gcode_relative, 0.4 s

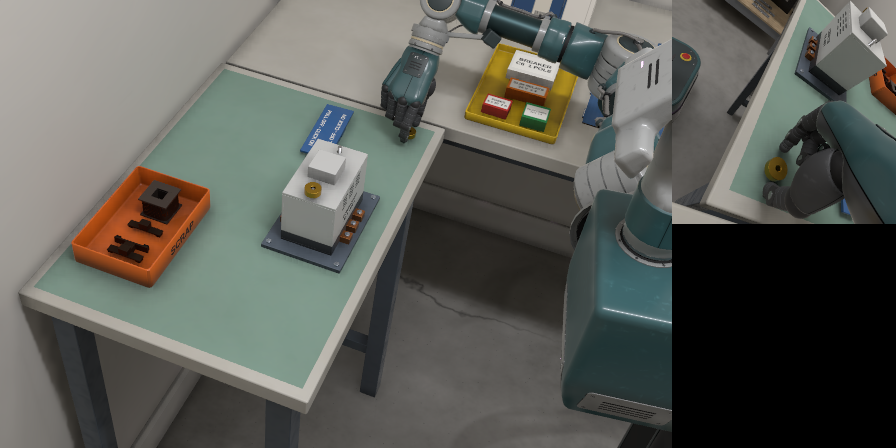R 365 -472 21, 0 1 -100, 25 97 1, 22, tips 15 21 124, 15 73 125, 6 43 74, -10 40 66, -22 39 59. Base. Camera 294 740 977, 11 -70 -71, -97 -22 7

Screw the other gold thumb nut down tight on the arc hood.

G91 G1 X-0.3 Y0.2 Z-2.3 A0.0 B0.0 C0.0 S19.6
M100 (thumb) 0.1 2.9 0.0
M100 (index) -0.5 -2.2 0.1
